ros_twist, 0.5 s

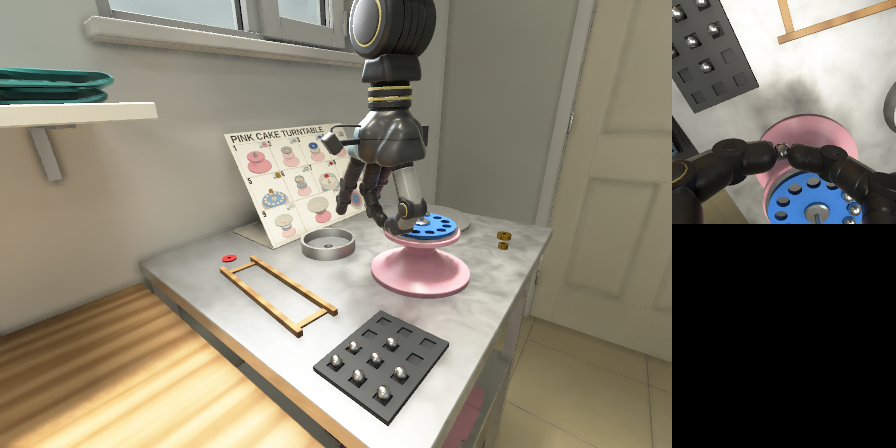R 621 115 133, 2 0 -100, 96 -29 2, 8, tips 0 -18 158, 30 111 168, 0 13 160, -30 111 168. Base. Camera 311 463 315, 73 -58 -35, -63 -77 -4

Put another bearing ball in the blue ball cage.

twist: {linear: {x: 0.074, y: -0.132, z: -0.018}, angular: {x: 0.00, y: 0.02, z: 0.49}}
gripper: {position: 0.000}
thumb: {thumb_x: 0.000, thumb_y: 0.000, thumb_z: 0.000}
index: {index_x: 0.000, index_y: 0.000, index_z: 0.000}
middle: {middle_x: 0.000, middle_y: 0.000, middle_z: 0.000}
ring: {ring_x: 0.000, ring_y: 0.000, ring_z: 0.000}
cmd_vel: {linear: {x: 0.000, y: 0.000}, angular: {z: 0.000}}
